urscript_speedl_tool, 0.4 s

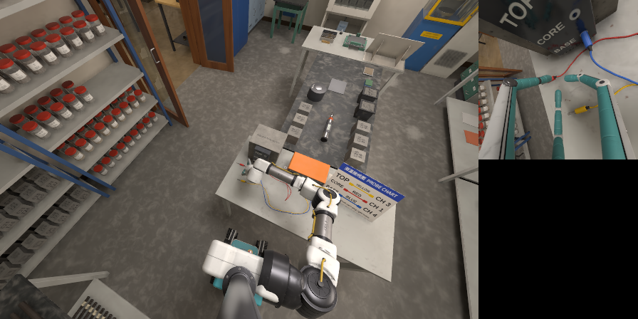R 62 1108 554, -7 81 58, 10 59 -80, 32, tips 0 -22 199, 19 11 199, -19 11 200. Base. Camera 1194, 0 87 49, 100 0 0

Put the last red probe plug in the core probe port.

speedl(in_tool([-0.057, -0.010, 0.072, 0.01, -0.31, -0.46]), a=5)
rq_move(209)
set_thumb([0.000, 0.000, 0.000])
set_index([0.000, 0.000, 0.000])
set_middle([0.000, 0.000, 0.000])
set_base([0.000, 0.000, 0.000])
